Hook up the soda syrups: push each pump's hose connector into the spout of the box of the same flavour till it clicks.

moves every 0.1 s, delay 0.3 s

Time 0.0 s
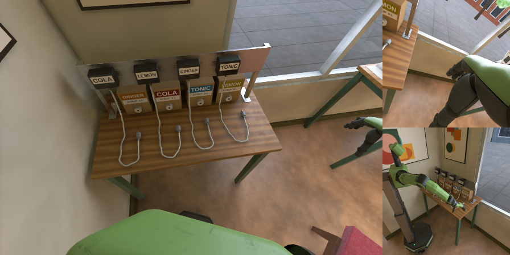C556 R647628321500600500524500597096t515488623i521606624m504606625r487607622e620529250 E514557

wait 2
Ri501500500r500489501
Ri502500500m501500500r500458494
Rm502500500r502436467
Rm502500500r503447447
Ri501500500r502475456
Rr501495477
Rr500499493
Rt500501500m500499500r500500495
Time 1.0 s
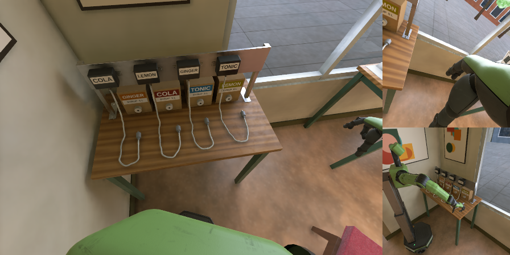C556 R647628321500600500524500597096t515488623i523606624m506606625r489544593e620529250 E514557

R502499500501502500500r500501496
R506497499503504499500i500498501
R512495498506508498500t500502501i500497501m500497500
R516493497509511498500t500503501i500497501m500499500
R519491496510513498500t500504501i500497500
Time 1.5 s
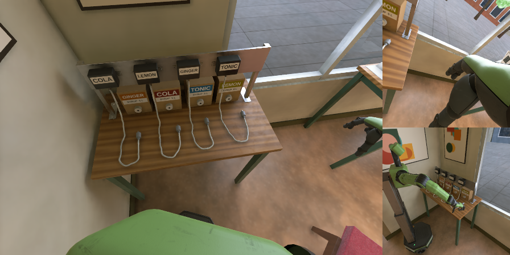C556 R648628321500600500525500597096t515489623i524605624m506606625r490540567e620529250 E514557

R520490495511514497500t500513502i500496501m500496500r500500499
R520491494511515497500t500505500i500497500r501500500
R520491493511516498500i500496500m500495500r501500500
R519491492511516498500t500500499m500495500r500500501
R518492490511515498500t500502500i500496500m500495500
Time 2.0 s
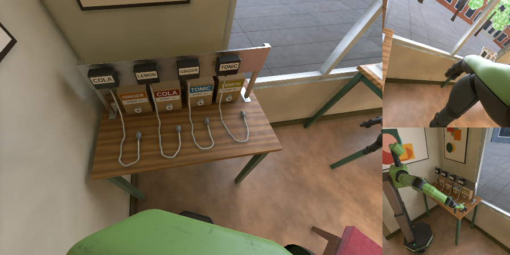C556 R655624320505599514541486590095t515492624i524601625m506604625r490540566e623531240 E514557

R516493489510515498500t500504500i500496500m500495500r499500500
R515493488510516499500t500504500i500496500m500495500
R514494488511516499500t500505500i500496500m500495500
R513494487510516500500t500504500i500496500m500495500
R511495486510516500500t500505500i500496500m500495500
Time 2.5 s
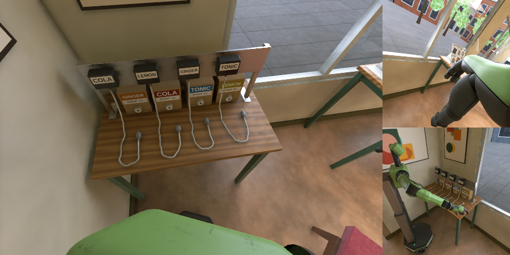C556 R667619315516593532566466567080t515500624i523594626m506595625r490540566e625537229 E514557

R510496485510516500500t500505500i500496500m500495500
R508498485510516500500t500505500i500496500m500495500
R507499484510517500500t500505500i500496500m500495500
R505500484509517501500t500504500i500496500m500495500
R504500484509516501500i500496500e498519489
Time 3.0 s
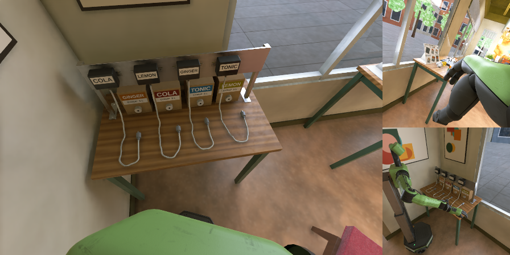C556 R675617308528586543582455537067t515507624i523588626m506588625r490540566e626546218 E514557

R502500484509516502500t500506500m500497500e496524488
R499502483509517502500t501519497i500491499m500491498r500500497e495525488
R497503483509517502500t500506500i500497500m500496500r500500499
R496505484508517503500t500495500i500501500m501502500r500500501
R494505484508516504500i500504500r500500502
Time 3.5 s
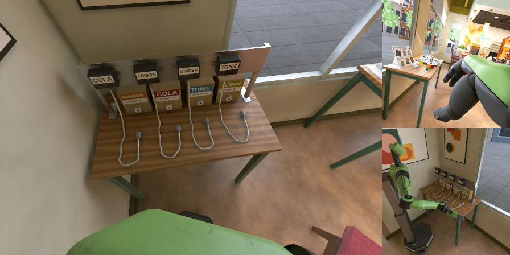C556 R678616300540579547589454502055t515512624i523583626m506582625r490540566e625558211 E514557

R491506484508516504500
R489506484508517504500m500501500
R486508485508517505500
R484508486507516505500
R482509487506517506500
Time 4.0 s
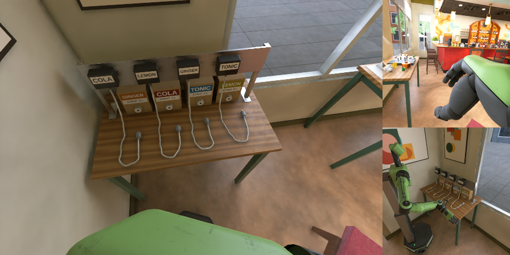C556 R675618291550574545586461467053t515513624i523581625m507581625r490540566e621571207 E514557

R479509489507517507500
R476509490507516507500
R475508491505515507500
R476507492504514507500
R480506494504511506500
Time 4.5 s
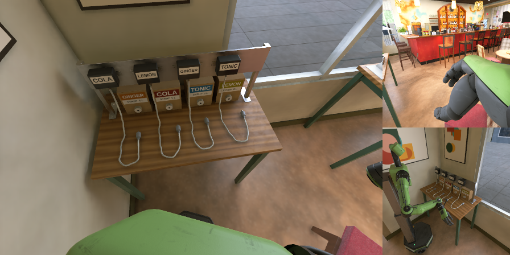C556 R668623284555574538576475439054t515512624i523581625m507581625r490540566e616587208 E514557

R485505497503508504500
R491503498501505503500
R496501499
hold
hold
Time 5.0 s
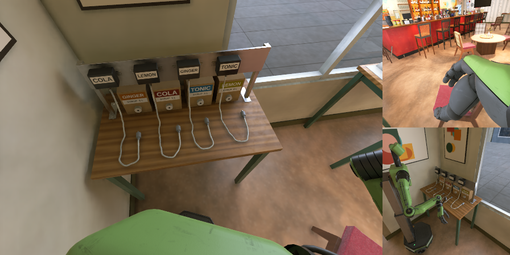C556 R655627280556577531559490420054t515512624i523581625m507581625r490540566e610598212 E514557

hold
R500503500
R500508500e500507499
R500514500e500514500
R500518501e500519500
R500522501e500521500
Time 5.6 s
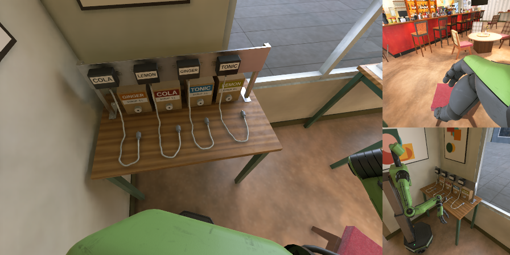C556 R654628279555578530558491419054t515512624i523581625m507581625r490540566e610599213 E514557

R500527501e499523499
R499526500e499524499
R499524500e499523499
R499522501e500522500
R500523501e500522500
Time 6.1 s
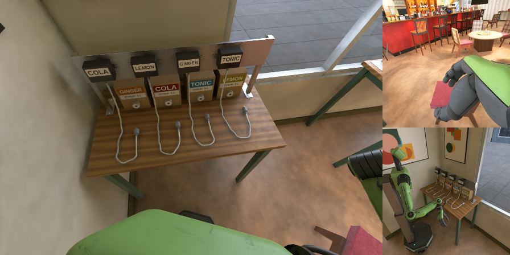C556 R654629279555578530558491419054t515512624i523581625m507581625r490540566e610599213 E514557

R500523501e500522500
R499523501e500522500
R499522501e500522500
R499523501e500522500
R500522500e500522500
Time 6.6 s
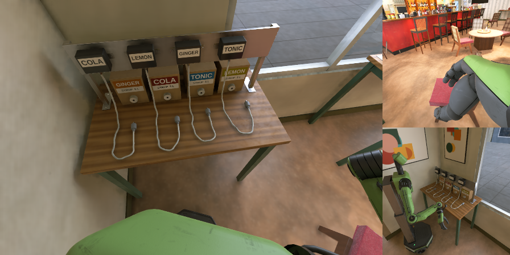C556 R654629279555578531558491419054t515512624i523581625m507581625r490540566e609598212 E514557

R500523500e500522499
R499523501e500522500
R499523501e500522500
R499522501e500522500
R500522500e500522500
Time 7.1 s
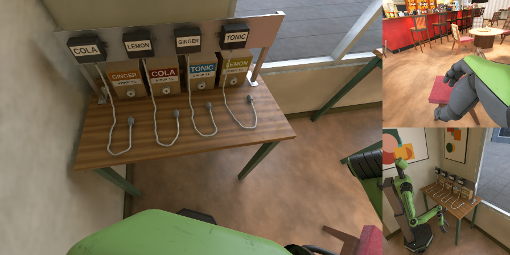C556 R654629279555578530558491419054t515512624i523581625m507581625r490540566e610598212 E514557

R500520500e501521500
R500516501e501520501
R499511501e501514501
hold
hold
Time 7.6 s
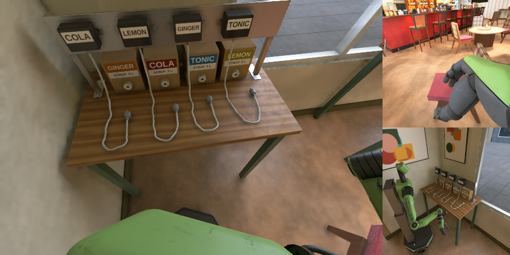C556 R654628279555578530558491419054t515512624i523581625m507581625r490540566e610599213 E514557

R500501499
B500500503
R500501500 B499500510
B499500519
B498500528
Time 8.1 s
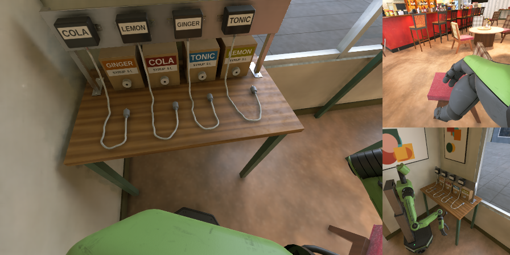C556 R654627279555578530558490419054t515512624i523581625m507581625r490540566e610599213 E514557

R499500501 B498500537
B497500545
R500500501 B497500552
B496500559
R499499501 B496500565
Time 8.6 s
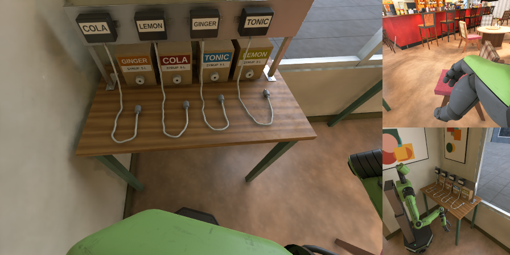C556 R654628279555578530558491419054t515512624i523581625m507581625r490540566e610599213 E514557

B495500571
B495500575
B495500578
B495500581
B495500582
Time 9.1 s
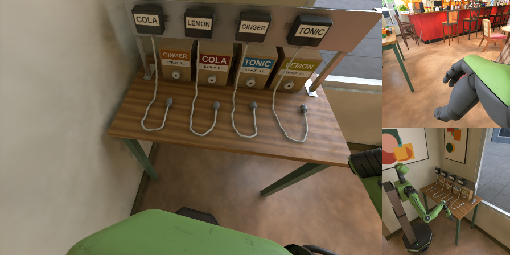C556 R654627280555578530558491419054t515512624i523581625m507581625r490540566e610599213 E514557

B494500583
B494500582
B495500581
B495500578
B495500575
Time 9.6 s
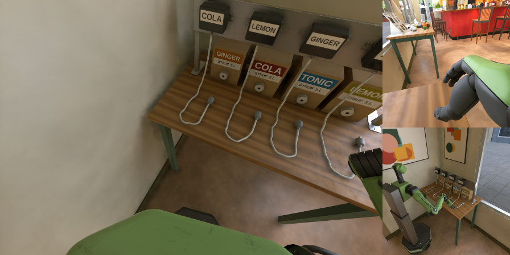C556 R654627280555578530558491419054t515512624i523581625m507581625r490540566e609599210 E514557

B495500571
B496500565
B496500559
B497500551
R500501500 B497500544
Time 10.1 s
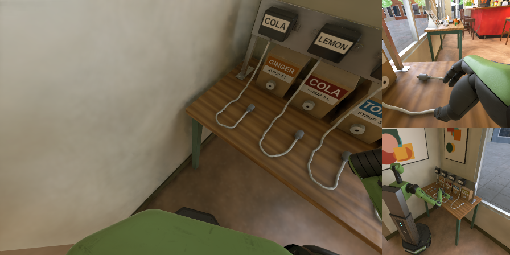C556 R654627280555578530558491419054t515512624i523581625m507581625r490540566e610599210 E514557

B497500536
B498500527
R500500499 B499500518
B499500509
hold
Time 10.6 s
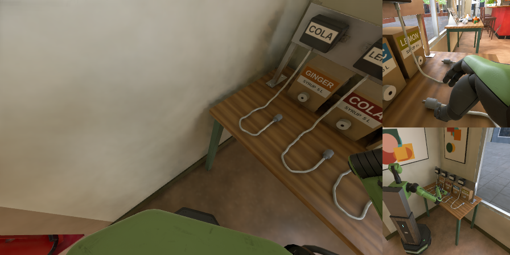C556 R654627280555578530558491419054t515512624i523581625m507581625r490540566e610599212 E514557

hold
hold
hold
hold
E491498
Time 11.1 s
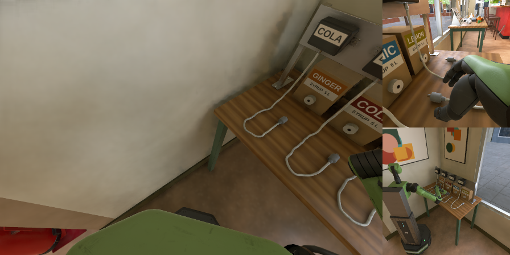C556 R654628279555578530558491419054t515512624i523581625m507581625r490540566e610599213 E514557

E468491
E436482
E403473
E376466
E362461
E361461
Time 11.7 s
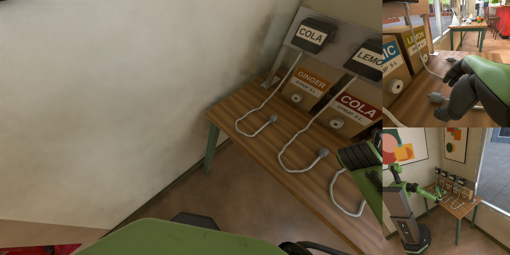C555 R648628296551578536567491426054t515512624i523581625m507581625r490540566e611600225 E507555

E374465
E399472
E434482
hold
hold
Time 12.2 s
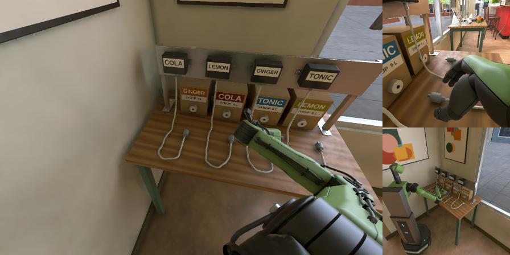C544 R572632374516578561599491486054t515512624i523581625m507581625r490540566e590603296 E467544

hold
hold
hold
hold
R504507502502498500500
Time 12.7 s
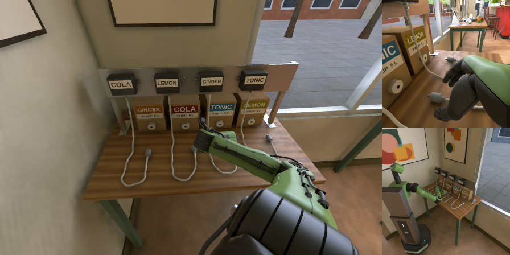C540 R537633386502578563599491509054t515512624i523581625m507581625r490540566e572605314 E454540

R508515505503496501500
R510517505504496501500
R509514505503496501500
R505508503502498501500
R501503500
hold
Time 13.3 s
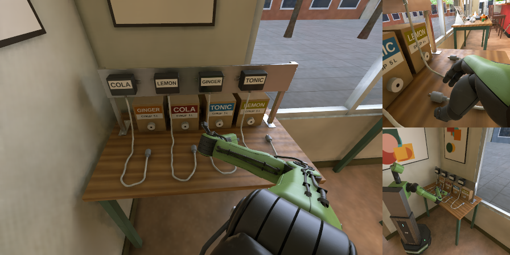C540 R540638388498575566599491512054t515512624i523581625m507581625r490540566e576603312 E454540

hold
R503504505t500502500
R507509511t500503500i500497500m500498500
R510513515t500507500m500497500r500500499
R511515516499500501500t500503500r501500500
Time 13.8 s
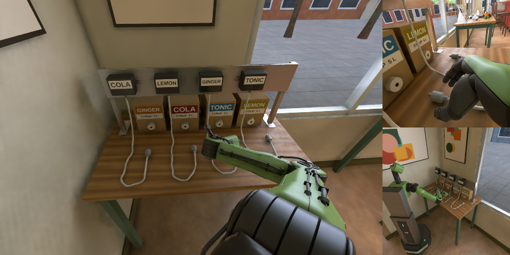C540 R541640389497574567599492514054t515512624i523581625m507581625r490540566e578601312 E454540

R509516515499500502500t500505500i500498500m500498500
R505516513499499502500t500511499i500494500m500494499r500500497
R502514509498499502500t500502500i500499500m500499500r499500500
R501511506t500509499i500495500m500495500r500500498
R500508503499499501500t500501501i500496500m500496501r500500502
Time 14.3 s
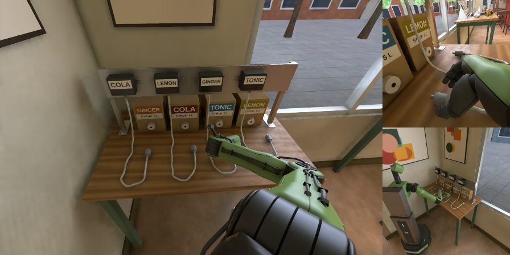C540 R546647396495575566599494514046t515517624i523578625m506578625r490540566e576603312 E454540

R500504501
R500502500t500501500i500496500m500496500
Rt500504500i500496500m500495500
R500502499500500500500i500496500m500495500
Ri500496500m500495500
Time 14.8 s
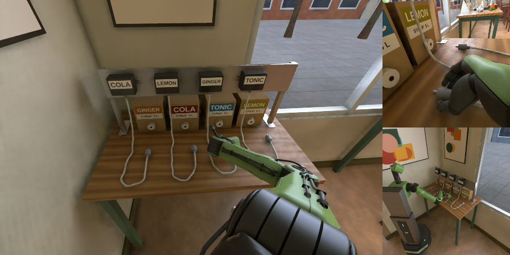C540 R547653399492576564599496516032t515525624i523572625m506572625r490540566e574605311 E454540

R500502500t499499500i500499500m500498500
R500502500t500509497i500497499m500496498r500500499
R500502500500500500500t501519494i499493498m499492497r500500497
R500501500t502526491i499489497m499489496
Rt502521493i499490497m499490496r500500497
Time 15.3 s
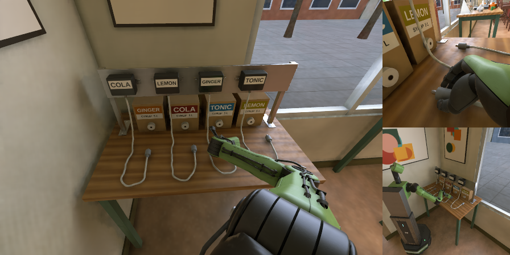C540 R547653399492576564599497516025t516527625i524567625m507567626r490540566e574606311 E454540

R500500500t502522493i499488497m499489496r500500497
hold
Rt502522492r500500497
Ri498489497r500501497
hold
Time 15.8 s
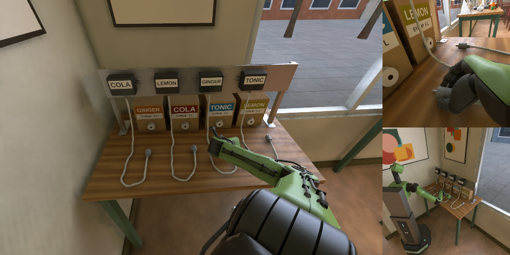C540 R547654399492576564599497516022t515530624i524567625m506566625r490540562e575606311 E454540

R499499500r500501497
R499493499501501499500
R497486498502500499500
R490483493502497499500r500501499
R483484486501495499500
R477490481501492501500
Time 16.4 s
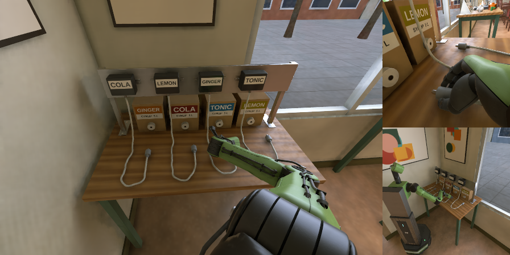C540 R547653399492576564599497516021t515530624i523567625m506566625r490541558e575605311 E454540

R475497480500490503500
R479507483498491504500
R485515489497493504500
R492518495497496503500
R497515498497498502500t502516495i499491498m500491497r500501500
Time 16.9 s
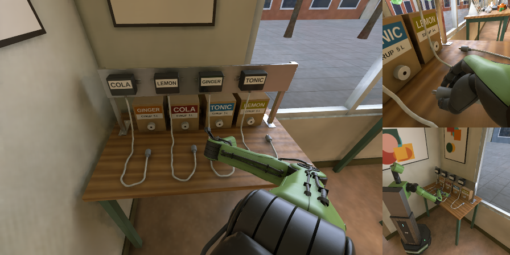C540 R537646392485575565596497526021t515531624i523567625m505567625r490542556e578602310 E454540

Rt501506499i500497499m500497499r500501500
R500501500500500500500t500499500i500501500m500501500r500499500
R500499500t500498500i500502500m500502500r500499500
Rt500497500i500503500m500503500
Rt500496500i500504500m500504500
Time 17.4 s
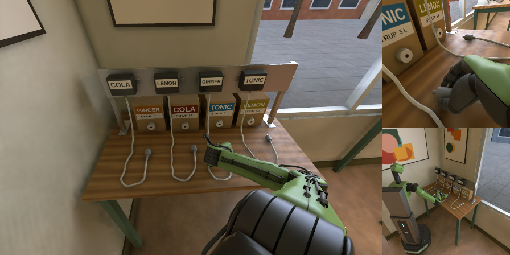C540 R533653388477577560594502533022t516530624i524567625m505567625r490543556e578606307 E454540

Rt500489500i500510500m500510500r500499504
Rt500489500i500507500m501508500r500498506
Rr500498506
R500496499t500495500i500502500m501502499r500499506
R500487496502501499500r500500504
